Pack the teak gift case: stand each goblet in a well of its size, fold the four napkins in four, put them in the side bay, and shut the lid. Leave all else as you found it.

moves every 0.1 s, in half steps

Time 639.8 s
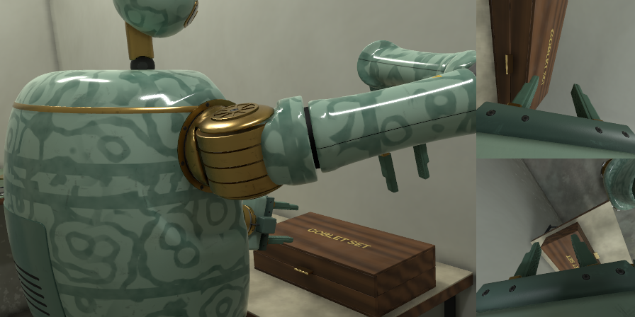C513 R568573501518598513406521473055e573524423 L520605552577530557524405517060e429595574

R500460500e491456500 L498460499e475478474
R500462500e492458498 L500464500e473482468
R500468500e494460499 L500468500499500502500e471482465
R500480500e496468500 L498480499e470488462
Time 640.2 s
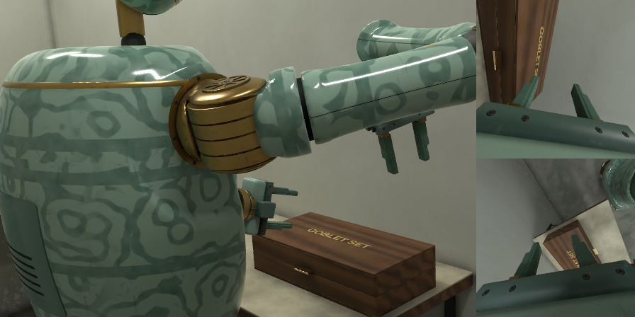C513 R568566501518598513406521473055e572515423 L520598552577530557524405518060e424591567

R500492500499500502500 Le475502465
hold
hold
hold
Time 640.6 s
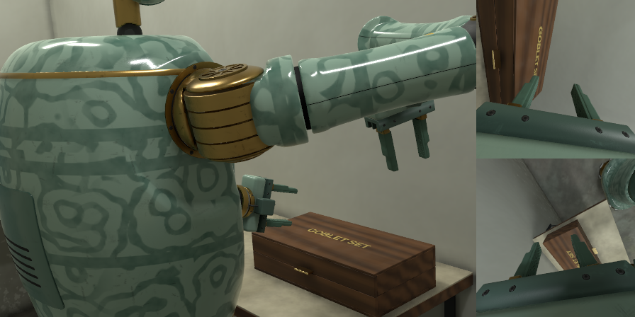C513 R568565501517598512406520473055e571513423 L520596552576531557525405518060e420592563

hold
hold
hold
hold
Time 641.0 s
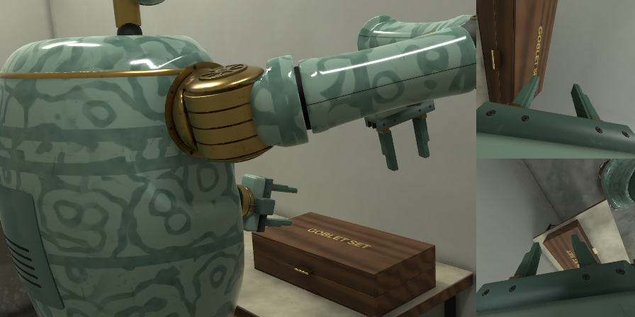C513 R568565501517598513406520473055e571513423 L520596552576531557525405518060e421591563

hold
hold
hold
hold
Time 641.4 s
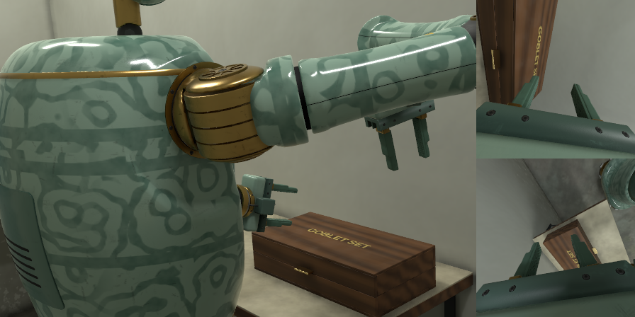C513 R568565501517598513406520473055e571513423 L520596552576531557525405518060e421591563

hold
